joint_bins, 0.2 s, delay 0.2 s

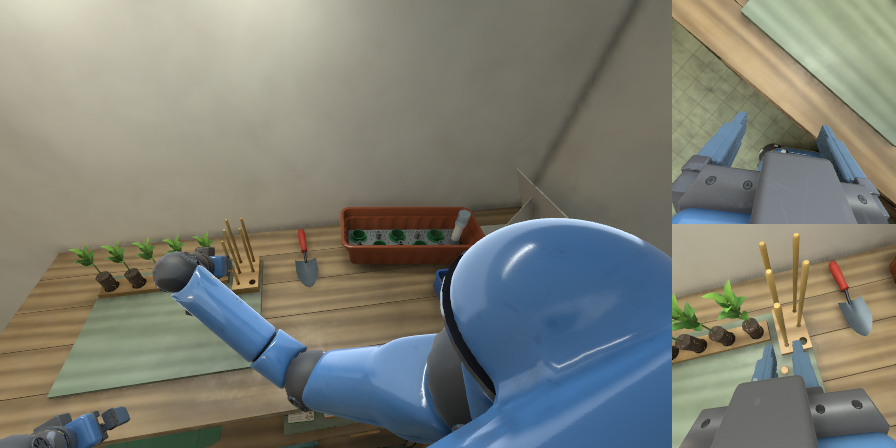R joints -22 29 92 -35 -95 44, 661 -118 190, 53 -41 -74, -57 -82 4, 24. L joints 1 0 133 1 -108 -1, 469 221 148, 43 0 -91, 0 -100 0, 94. Torso joints 661. Base. Camera 95 -51 792, 57 -46 -68, -62 -78 0

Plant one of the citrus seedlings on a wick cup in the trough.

132 135 94 126 165 136 64 128 128 128 128 128 128 255 128 128 128 128
